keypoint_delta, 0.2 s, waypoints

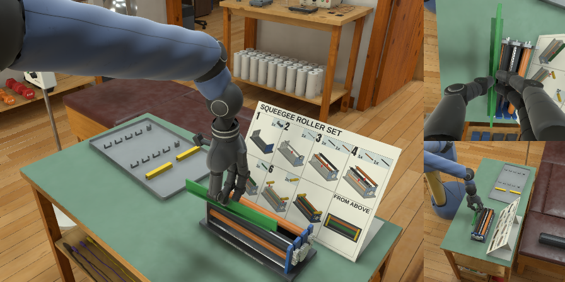R 30 582 713, 4 100 6, 60 -7 80, 0, tips 0 -12 176, 15 11 178, -15 11 178. Base. Camera 1548, -1 51 86, 100 1 0

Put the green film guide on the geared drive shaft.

R546503513502501500502501500t500520490i500485493m500484493 B500500500
